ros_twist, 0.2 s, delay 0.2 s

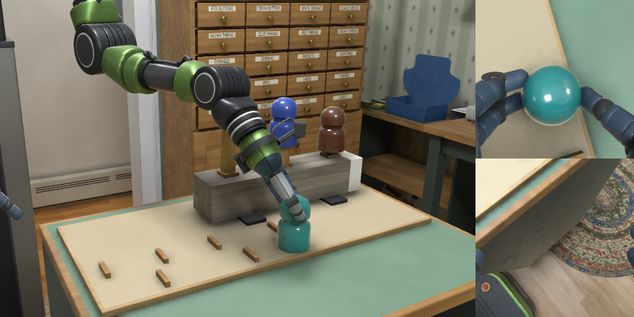R 515 -7 83, 39 43 -81, 80 -60 7, 126, tips 0 -75 146, 12 74 147, -12 74 147. L 667 449 85, 18 49 -85, 94 -34 0, 43, tips 0 28 144, 12 -31 146, -12 -33 146. Base. Camera 1310 -27 433, -83 47 -32, 49 87 2

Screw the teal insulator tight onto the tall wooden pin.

right_twist: {linear: {x: 0.000, y: 0.000, z: 0.000}, angular: {x: 0.00, y: 0.00, z: 0.00}}
right_gripper: {position: 0.126}
right_thumb: {thumb_x: 0.000, thumb_y: 0.000, thumb_z: 0.000}
right_index: {index_x: 0.000, index_y: 0.000, index_z: 0.000}
right_middle: {middle_x: 0.000, middle_y: 0.000, middle_z: 0.000}
left_twist: {linear: {x: -0.016, y: -0.001, z: 0.186}, angular: {x: 0.03, y: -0.02, z: 0.04}}
left_gripper: {position: 0.028}
left_thumb: {thumb_x: 0.000, thumb_y: 0.000, thumb_z: 0.000}
left_index: {index_x: 0.000, index_y: 0.000, index_z: 0.000}
left_middle: {middle_x: 0.000, middle_y: 0.000, middle_z: 0.000}
cmd_vel: {linear: {x: 0.000, y: 0.000}, angular: {z: 0.00}}
